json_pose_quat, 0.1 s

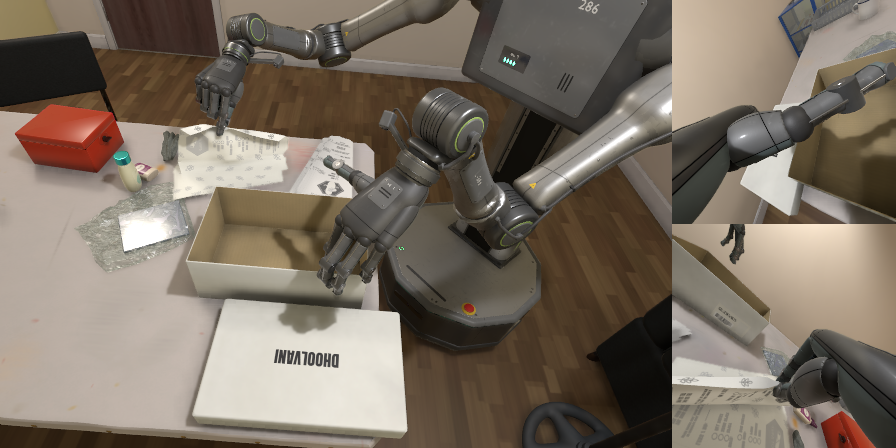R 696 -424 831, 39 14 -91, 69 61 39, 0, tips 18 47 149, 20 63 150, 8 54 74, -12 51 67, -26 50 60. L 703 82 877, 0 0 -100, -100 0 0, 82, tips 146 -24 50, 25 -124 148, 5 -124 149, -15 -125 145, -32 -83 130. Camera 997 336 1367, -46 -49 -74, -78 62 7
{"right": {"position": [0.696, -0.424, 0.831], "rotation": [0.153, 0.416, 0.884, 0.149], "gripper": 0.000, "thumb": [0.018, 0.047, 0.149], "index": [0.020, 0.063, 0.150], "middle": [0.008, 0.054, 0.074], "ring": [-0.012, 0.051, 0.067], "little": [-0.026, 0.050, 0.060]}, "left": {"position": [0.703, 0.082, 0.877], "rotation": [0.000, -0.707, 0.707, 0.002], "gripper": 0.082, "thumb": [0.146, -0.024, 0.050], "index": [0.025, -0.124, 0.148], "middle": [0.005, -0.124, 0.149], "ring": [-0.015, -0.125, 0.145], "little": [-0.032, -0.083, 0.130]}}

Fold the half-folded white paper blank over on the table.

{"right": {"position": [0.697, -0.423, 0.830], "rotation": [0.129, 0.491, 0.858, 0.085], "thumb": [0.019, 0.062, 0.144], "index": [0.022, 0.048, 0.145], "middle": [0.008, 0.053, 0.075]}, "left": {"rotation": [0.000, -0.707, 0.707, 0.001], "gripper": 0.083, "little": [-0.030, -0.083, 0.130]}}
